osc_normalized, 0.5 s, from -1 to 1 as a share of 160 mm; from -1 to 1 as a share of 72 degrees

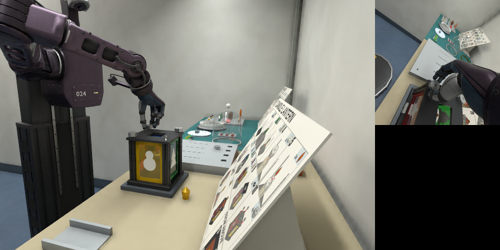R 413 0 136, 0 -7 -100, -2 100 -7, 27, tips 12 20 104, 20 59 105, 5 59 105, -8 34 55, -18 33 50. Base. Camera 900 -563 287, -51 84 -20, 85 52 2

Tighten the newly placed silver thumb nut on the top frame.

[0.003, 0.000, -0.001, 0.006, 0.023, 0.328, 0.35, 0.000, 0.000, 0.000, 0.000, 0.000, 0.000, 0.000, 0.000, 0.000, 0.000, 0.000, 0.000, 0.000, 0.000, 0.000, 0.000, 0.000, 0.000]
